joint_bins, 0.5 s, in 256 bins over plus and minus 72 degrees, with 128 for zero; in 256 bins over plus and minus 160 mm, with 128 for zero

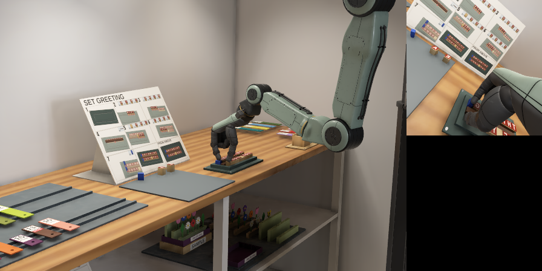R joints 47 3 107 5 -73 -8, 457 -352 902, 1 -1 -100, 78 -63 2, 11, tips 19 35 149, 21 77 150, 8 52 89, -13 48 80. Torso joints 734. Base. Camera 586 1801 1419, -3 -98 -20, -100 2 1

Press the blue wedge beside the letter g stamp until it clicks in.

128 129 130 128 125 128 25 128 128 128 128 128 128 128 128 128 128 128 128 128 128 128 128
